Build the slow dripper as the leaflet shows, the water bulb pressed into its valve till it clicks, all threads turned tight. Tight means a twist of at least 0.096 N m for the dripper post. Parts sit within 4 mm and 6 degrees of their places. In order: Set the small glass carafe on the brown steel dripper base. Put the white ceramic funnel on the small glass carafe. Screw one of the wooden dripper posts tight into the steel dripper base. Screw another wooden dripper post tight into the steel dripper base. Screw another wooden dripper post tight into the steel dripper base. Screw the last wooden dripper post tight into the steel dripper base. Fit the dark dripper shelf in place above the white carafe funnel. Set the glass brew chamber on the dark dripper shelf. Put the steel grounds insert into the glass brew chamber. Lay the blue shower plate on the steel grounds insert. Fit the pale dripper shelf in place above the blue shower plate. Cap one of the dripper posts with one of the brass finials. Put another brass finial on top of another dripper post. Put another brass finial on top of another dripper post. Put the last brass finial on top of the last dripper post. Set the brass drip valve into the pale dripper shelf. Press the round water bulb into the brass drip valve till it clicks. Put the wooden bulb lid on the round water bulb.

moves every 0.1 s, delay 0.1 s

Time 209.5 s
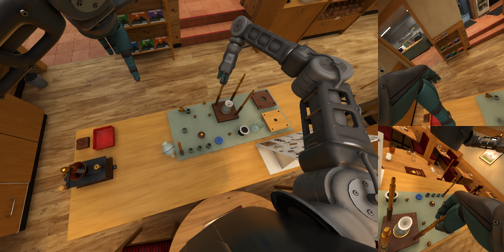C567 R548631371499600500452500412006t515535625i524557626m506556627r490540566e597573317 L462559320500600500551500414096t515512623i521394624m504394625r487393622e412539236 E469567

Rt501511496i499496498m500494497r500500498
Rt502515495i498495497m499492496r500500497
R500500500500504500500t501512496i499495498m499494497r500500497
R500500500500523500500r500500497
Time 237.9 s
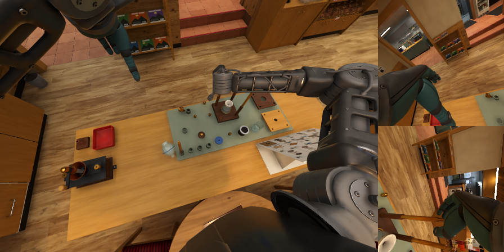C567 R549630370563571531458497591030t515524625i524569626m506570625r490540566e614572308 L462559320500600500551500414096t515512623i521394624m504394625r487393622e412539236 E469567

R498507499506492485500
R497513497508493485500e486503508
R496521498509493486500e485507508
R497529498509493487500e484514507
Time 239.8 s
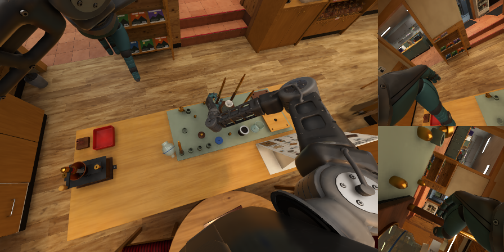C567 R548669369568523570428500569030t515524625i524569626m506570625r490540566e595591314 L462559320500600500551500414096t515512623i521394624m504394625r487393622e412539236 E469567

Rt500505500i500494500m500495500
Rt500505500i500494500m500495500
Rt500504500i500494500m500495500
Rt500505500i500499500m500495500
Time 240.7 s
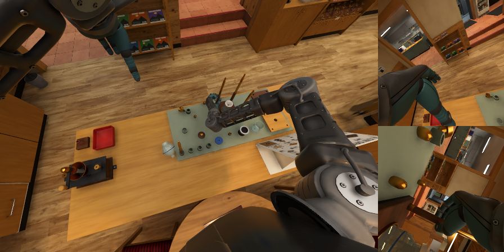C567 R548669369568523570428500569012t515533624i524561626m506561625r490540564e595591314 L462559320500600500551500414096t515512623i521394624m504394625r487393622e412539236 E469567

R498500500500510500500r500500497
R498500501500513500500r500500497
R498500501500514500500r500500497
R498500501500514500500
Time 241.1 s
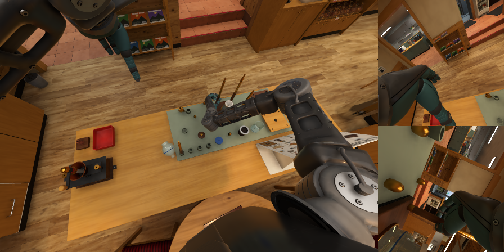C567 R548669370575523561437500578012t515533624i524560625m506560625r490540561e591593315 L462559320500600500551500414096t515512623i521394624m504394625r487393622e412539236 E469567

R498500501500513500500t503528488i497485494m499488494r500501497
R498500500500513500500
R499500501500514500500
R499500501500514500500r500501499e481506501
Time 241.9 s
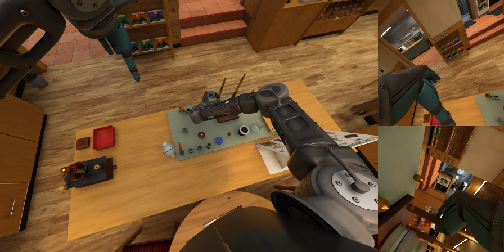C567 R547669370593523528471500596012t514533624i523559625m506560624r490542556e577599315 L462559320500600500551500414096t515512623i521394624m504394625r487393622e412539236 E469567

hold
hold
R501500499500501500500
hold
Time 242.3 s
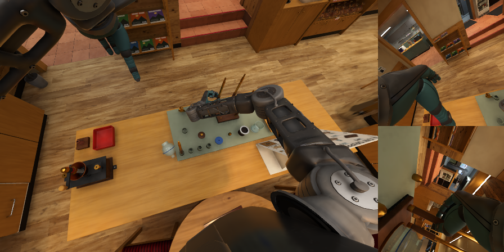C567 R547669370595523522477500597012t514533624i523559625m506560624r490542556e574601315 L462559320500600500551500414096t515512623i521394624m504394625r487393622e412539236 E469567

hold
Rt502515495i499493498m500494498
Rt500499500i500499500m500499500
Rt500498500i500502500m500502500
R502500499t500496500i500504500m500504500
Rt500492500i500508500m500508500r500499502
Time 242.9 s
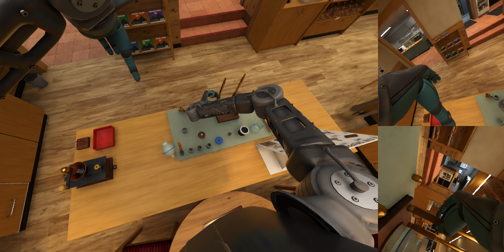C567 R547669370595523522478500598015t514531624i524561626m506562625r490542556e574601315 L462559320500600500551500414096t515512623i521394624m504394625r487393622e412539236 E469567

Ri500508500m500509500r500499505
Rt500496500m500505500r500498506
Ri500501500m500501500r500499506
Rt501500500r500499505
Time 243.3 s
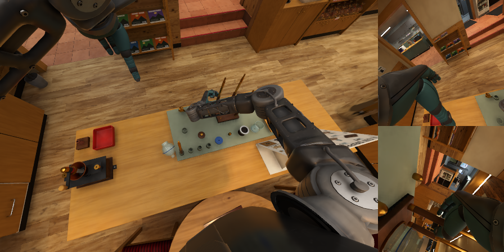C567 R547669370595523521478500598031t514524624i523570626m506571625r490541561e574601315 L462559320500600500551500414096t515512623i521394624m504394625r487393622e412539236 E469567

Rr500500503
hold
hold
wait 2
R487500497
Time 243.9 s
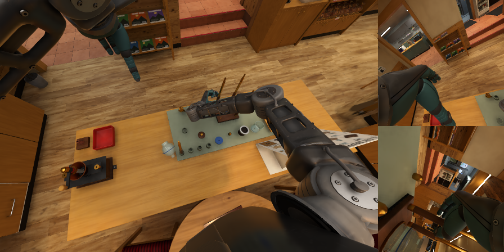C567 R547669370595523521478500598030t515524624i523569626m506570625r490540566e574601315 L462559320500600500551500414096t515512623i521394624m504394625r487393622e412539236 E469567

R473497493499499500500
R464488488494494502500
R465478485489488505500e504481508
R466469482485484507500
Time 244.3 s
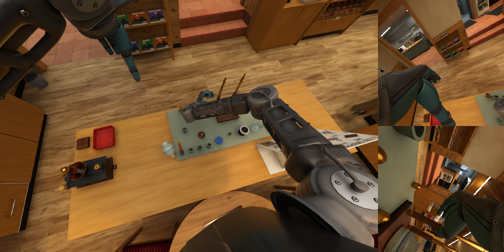C567 R538667367594525524475503597030t515524624i523569626m506570625r490540566e570601315 L461559320500600500551500414096t515512623i521394624m504394625r487393622e412539236 E469567

R465463480483482507500
R463461479482480508500
R464461480482480508500
R465461479481480508500e514476504
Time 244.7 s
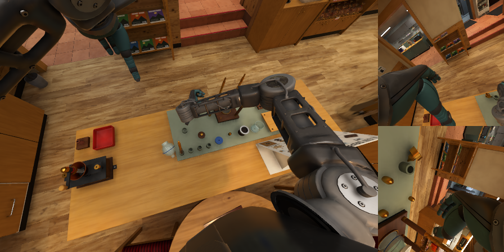C567 R522653360582542540449520584030t515524624i523569626m506570625r490540566e577590319 L462559320500600500551500414096t515512623i521394624m504394625r487393622e412539236 E469567

R466462478481480508500e512477503
R468465476481480508500e512480502
R472468473481480508500e512485500
R475472469481480508500e513488499
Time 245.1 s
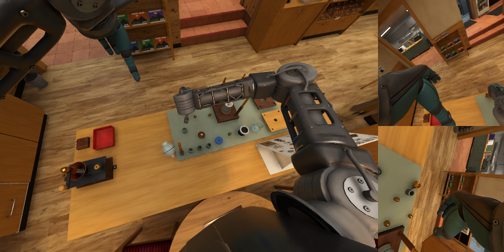C567 R507638350562563547424532557030t515524624i523569626m506570625r490540566e583580320 L462559320500600500551500414096t515512623i521394624m504394625r487393622e412539236 E469567

R478475466481480508500e513488499
R482479463480480509500
R485482460480480508500
R488486457480480508500
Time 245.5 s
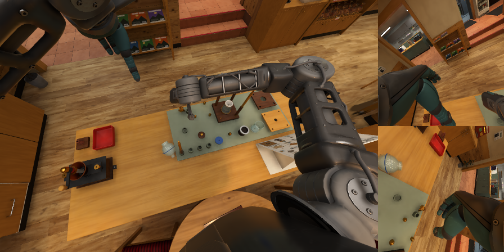C567 R496627336539581543408532522030t515524624i523569626m506570625r490540566e589575319 L462559320500600500551500414096t515512623i521394624m504394625r487393622e412539236 E469567

R491490454480480508500
R495494451480480508500
R498497449481480508500
R499499448481481508500
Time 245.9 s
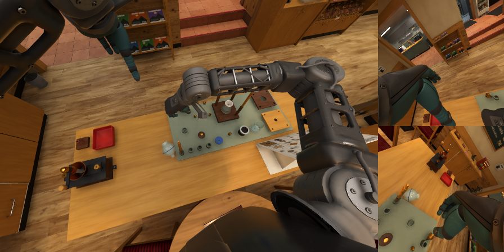C567 R491622316517595527403522485030t515524624i523569626m506570625r490540566e594576318 L462559320500600500550500414096t515512623i521394624m504394625r487393622e412539236 E469567

R500500449481482508500e509508495
R500501458484484506500e505507497
R500501469488488504500e502505499
R500501483493494502500e500506499
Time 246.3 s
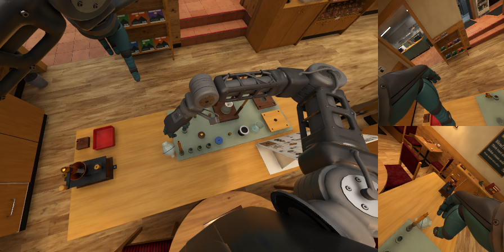C567 R490622294501600506410504457030t515524624i523569626m506570625r490540566e598579316 L462559320500600500551500414096t515512623i521394624m504394625r487393622e412539236 E469567

Re500504499
hold
hold
hold
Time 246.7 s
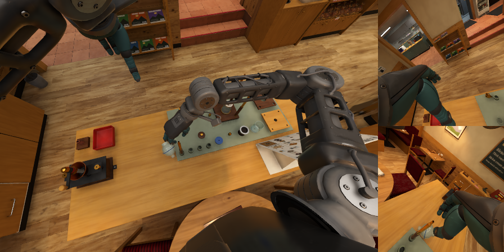C567 R490622290499600500412499452030t515524624i523569626m506570625r490540566e598581316 L462559320500600500551500414096t515512623i521394624m504394625r487393622e412539236 E469567

hold
hold
R499510497t500503500i500498500m500499500
R499520495t501511498i500494499m500496499r500500498
R500525495t500505499i500497499m500498500r500500501
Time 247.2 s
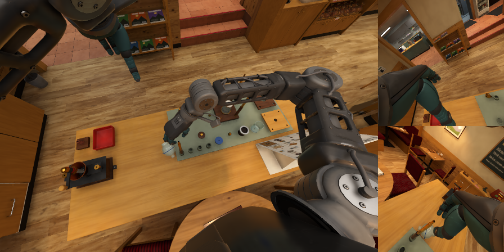C567 R489625289499600500412499452028t515526624i523568625m506569625r490540565e598581316 L462559320500600500551500414096t515512623i521394624m504394625r487393622e412539236 E469567

R500526496t500498500i500502500r500500501
R500525498t499494501m500501501
R500521499e500505499
R500512500
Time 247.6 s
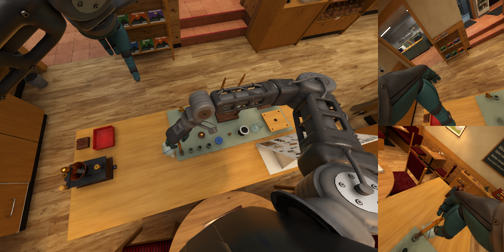C567 R489636288500600500412499452027t515526624i524568625m506568625r490540566e598586315 L462559320500600500551500414096t515512623i521394624m504394625r487393622e412539236 E469567

R500504500
hold
hold
Rt500505500i500495500m500495500
hold
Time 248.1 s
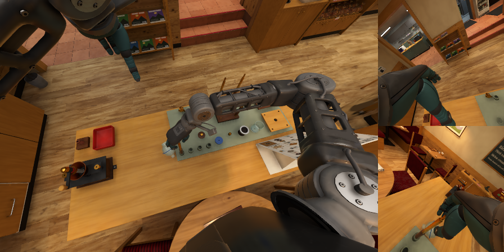C567 R489638288499600500412499452028t515525624i524568625m506568625r490540566e598586315 L462559320500600500551500414096t515512623i521394624m504394625r487393622e412539236 E469567

Ri500495500m500495500
Rt500504500i500495500m500495500
Ri500495500m500495500
Rt500503500i500495500m500495500
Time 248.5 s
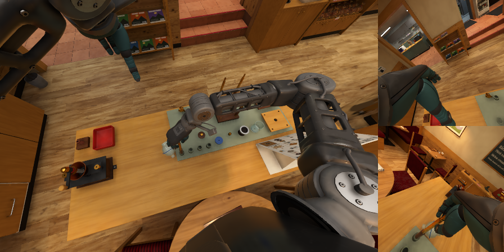C567 R489638288499600500412499452015t515531624i524561625m506561625r490540566e598586315 L462559320500600500551500414096t515512623i521394624m504394625r487393622e412539236 E469567

Rt500504500i500495500m500495500
Rt500504500i500495500m500495500
Rt500504500i500495500m500495500
Rt500501499i500499499m500499499
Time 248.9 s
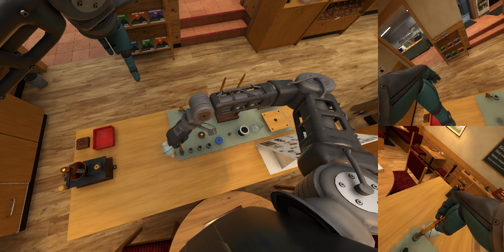C567 R489638288499600500412499452007t515534625i524556626m506556626r490540566e598586315 L462559320500600500551500414096t515512623i521394624m504394625r487393622e412539236 E469567

Rt500506498i499498499m500498498r500500499
Rt501511496i499496498m500496497r500500497
Rt501512496i499495498m500495497
Rt501511497m500494498r500500497
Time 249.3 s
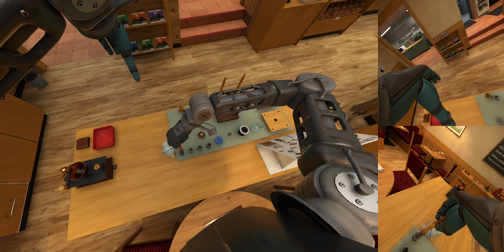C567 R489638288499600500412499452005t515535624i524555625m506555625r490540564e598586315 L462559320500600500551500414096t515512623i521394624m504394625r487393622e412539236 E469567

R500498500r500500497
R500487500
R500474500m499494497r500500497
R502464503
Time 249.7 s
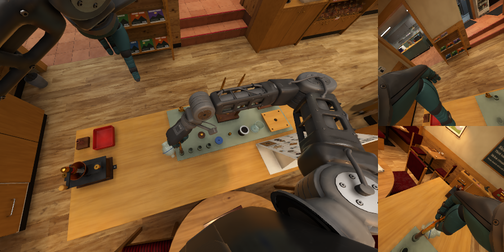C567 R489634288499600500412499452005t515536624i524555625m507555626r490540561e598585315 L462559320500600500551500414096t515512623i521394624m504394625r487393622e412539236 E469567

R506460507500499500500r500501497
R515468514500498500500
R524480521499497500500
R533492528499497500500i498494498m500495498r500501498
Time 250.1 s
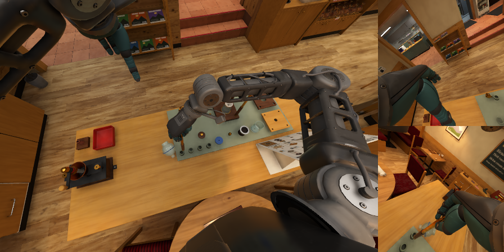C567 R494620292499600500413499450004t516536624i524556625m506555625r490541558e601580315 L462559320500600500551500414096t515512623i521394624m504394625r487393622e412539236 E469567

R538499534500496500500
R540502536500496500500
R539502536500496500500
R540502536500495500500
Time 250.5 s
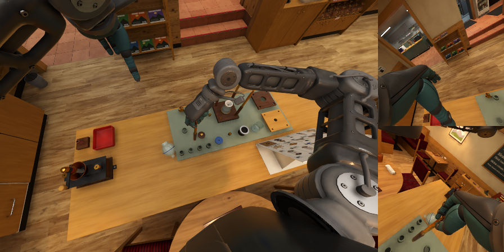C567 R510619306498600500416498446004t516536624i524556625m506555625r490542556e615577307 L462559320500600500551500414096t515512623i521394624m504394625r487393622e412539236 E469567

R540502536500495500500
R540502535500496500500
R539502535500496500500
R539502535500496500500
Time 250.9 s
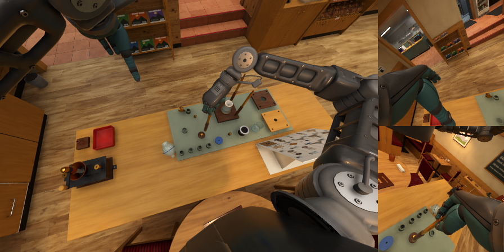C567 R527620320498600500420498440004t516536624i523556625m506555625r490542556e624574300 L462559320500600500551500414096t515512623i521394624m504394625r487393622e412539236 E469567

R540502536500495500500
R540501536500495500500
R538502535500496500500
R534503530500497499500
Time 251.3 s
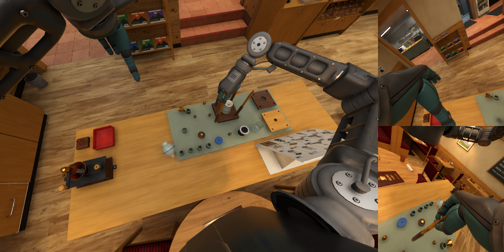C567 R544621335497600499424497435004t516536624i523556625m506555625r490542556e628572297 L462559320500600500551500414096t515512623i521394624m504394625r487393622e412539236 E469567

R527505524500497499500
R517511515e498500503
R508515508e499500501
R503511503e500498501
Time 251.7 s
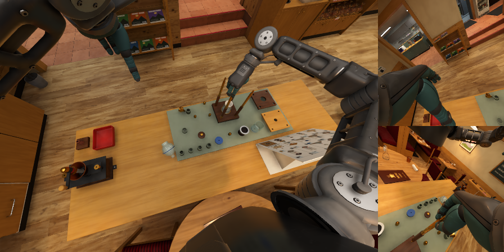C567 R554624344497600499426497433004t516536624i523556625m506555625r490542556e627573297 L462559320500600500551500414096t515512623i521394624m504394625r487393622e412539236 E469567

Re500499500
hold
hold
hold
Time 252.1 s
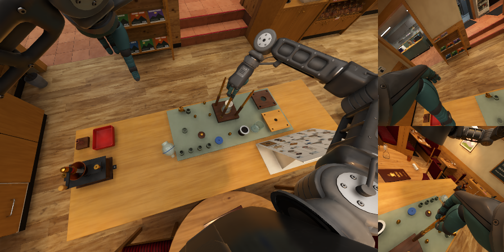C567 R555626345497600499426498433004t516536624i523556625m506555625r490542556e627572297 L462559320500600500551500414096t515512623i521394624m504394625r487393622e413539236 E469567

hold
Rt499510497i499494498r500501500
hold
hold
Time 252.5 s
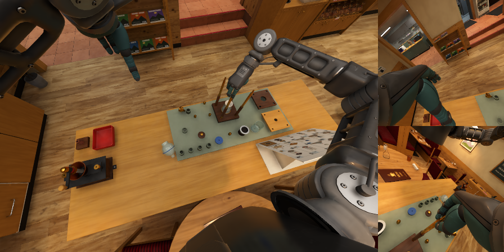C567 R555626345498600499426498433004t515536624i524556625m506555625r490543556e627572297 L462559320500600500551500414096t515512623i521394624m504394625r487393622e413539236 E469567

R500501500
R499502500
hold
R499501501
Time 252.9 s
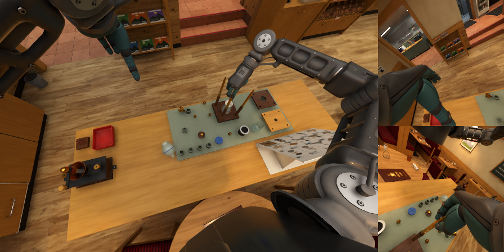C567 R554626345498600499426498433004t515536624i524555625m506555625r490543556e627572297 L462559320500600500551500414096t515512623i521394624m504394625r487393622e413539236 E469567

R500501501
R500501500
R500501500
hold
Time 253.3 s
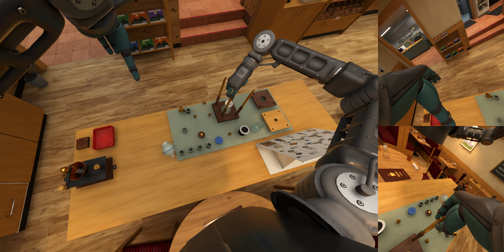C567 R554627345498600499426498433004t515536624i524555625m506555625r490543556e627572297 L462559320500600500551500414096t515512623i521394624m504394625r487393622e413539236 E469567

hold
Rt501510496
hold
hold
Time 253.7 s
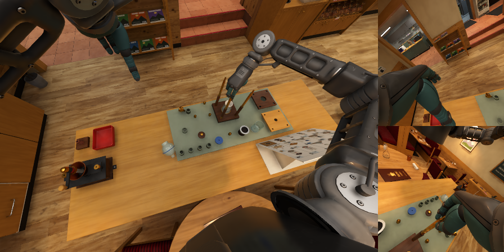C567 R554627345498600499426498433004t515536624i524555625m506555625r490543556e627572297 L462559320500600500551500414096t515512623i521394624m504394625r487393622e413539236 E469567

hold
hold
hold
hold
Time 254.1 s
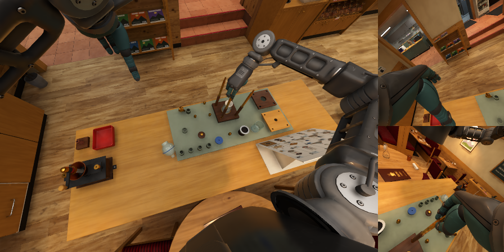C567 R554627345498600499426498433004t515536623i524555625m506555625r490543556e627572297 L462559320500600500551500414096t515512623i521394624m504394625r487393622e413539236 E469567

hold
R498500499
R497500497
R497500497
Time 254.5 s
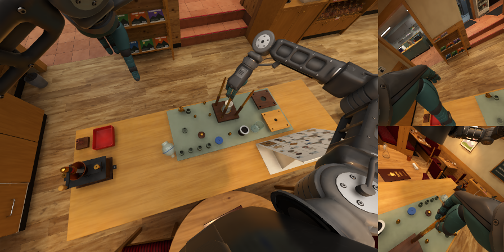C567 R554627345498600499426498433004t515536623i524555625m506555625r490543556e627572297 L462559320500600500551500414096t515512623i521394624m504394625r487393622e413539236 E469567

R498500498
R499500499
R499500498
Rt502510497m500495497
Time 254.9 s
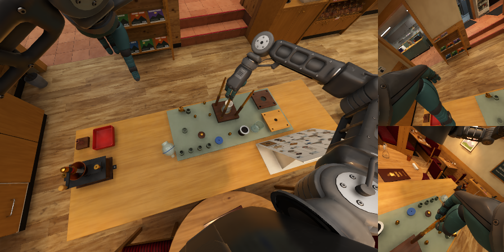C567 R553627344498600499426498433004t515536623i524555625m506555625r490543556e627572297 L462559320500600500551500414096t515512623i521394624m504394625r487393622e413539236 E469567

R499500499
hold
hold
R500499500
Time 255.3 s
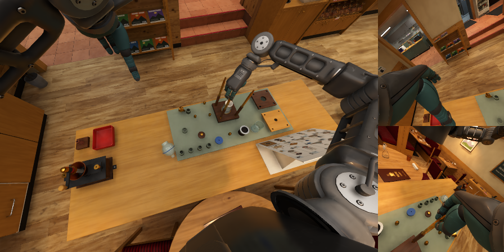C567 R553627343498600499426498433004t516536624i524555625m506555625r490543556e627572297 L462559320500600500551500414096t515512623i521394624m504394625r487393622e413539236 E469567

hold
hold
hold
hold
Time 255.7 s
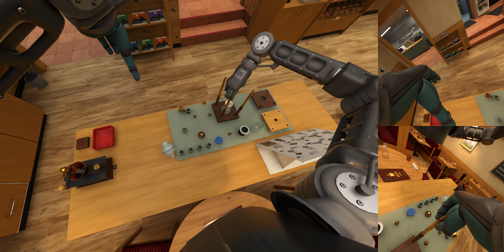C567 R553627343498600499426498433004t516536624i524555625m506555625r490543556e627572297 L462559320500600500551500414096t515512623i521394624m504394625r487393622e413539236 E469567

hold
hold
R500501500
R502502501
R502503501
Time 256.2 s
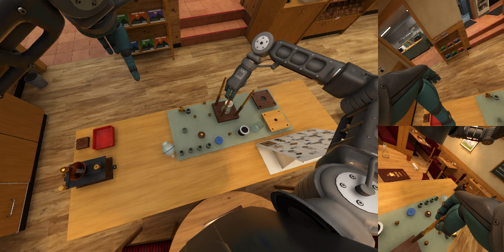C567 R553627343498600499426498433004t516536624i524555625m506555625r490543556e627572297 L462559320500600500551500414096t515512623i521394624m504394625r487393622e413539236 E469567

R501504501
R500504500
R500504500
R501503500
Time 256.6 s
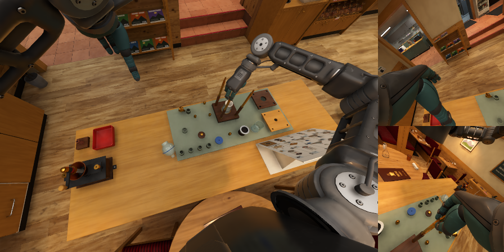C567 R553629344498600499426498433004t516536624i524555625m506555625r490543556e627573297 L462559320500600500551500414096t515512623i521394624m504394625r487393622e413539236 E469567

R500500500
hold
R500500499
hold
hold
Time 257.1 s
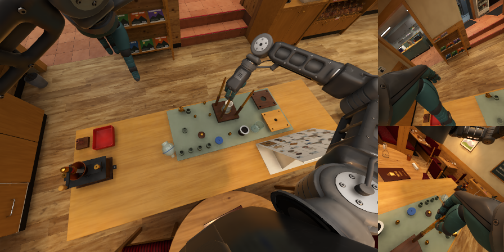C567 R553629343498600499426498433004t516536624i524555625m506555625r490543556e627573297 L462559320500600500551500414096t515512623i521394624m504394625r487393622e413539236 E469567

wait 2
R501499500
R501497500
R501499500
R501502501
R501504500
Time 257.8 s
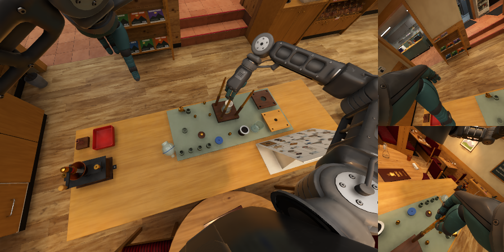C567 R553628343498600499426498433004t516536624i524555625m506555625r490543556e627572297 L462559320500600500551500414096t515512623i521394624m504394625r487393622e413539236 E469567

R500504500
Rt500509497m500496498
hold
hold
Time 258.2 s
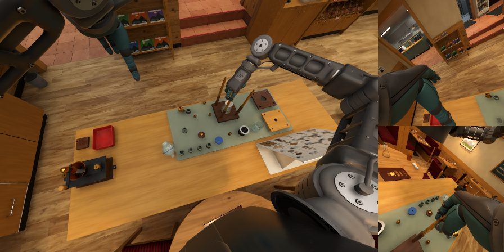C567 R554630343498600499426498433004t515536624i524555625m506555625r490543556e627573297 L462559320500600500551500414096t515512623i521394624m504394625r487393622e413539236 E469567

R502500502t501511497i498493497m499495498
R503501504t501513496i498492497m499494497
R502503503t501514496
R501504501500503500500
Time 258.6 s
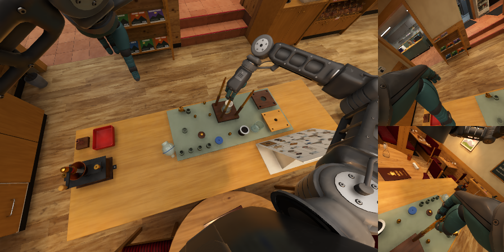C567 R554630344498600499426498433004t515536624i524555625m506555625r490543556e627573297 L462559320500600500551500414096t515512623i521394624m504394625r487393622e413539236 E469567

R501504500500520500500
R501502500501540499500
R501502500501550499500
R501502500500551499500
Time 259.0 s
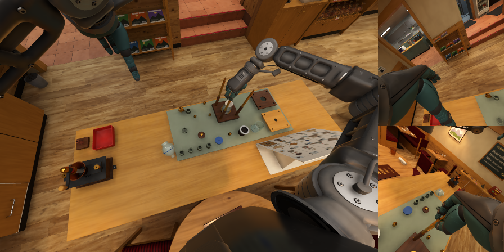C567 R555631344498600500410498456003t515537624i524555625m505555625r490543556e632570292 L462559320500600500551500414096t515512623i521394624m504394625r487393622e413539236 E469567

R501502501500548500500
R501502501500545500500
R501501501500541500500
R501501501501537500500i498491496
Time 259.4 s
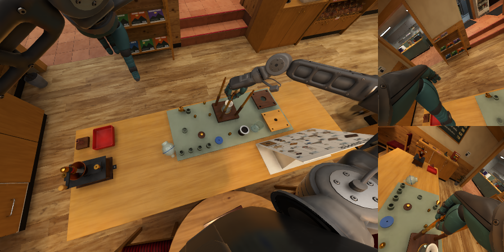C567 R555631344499600500403499524003t515537624i524555625m505554624r490543556e640563279 L462559320500600500550500414096t515512623i521394624m504394625r487393622e412539236 E469567

R501502501501535499500e505495490
R501502501500534499500
R501501501500535500500
R501501501500535500500
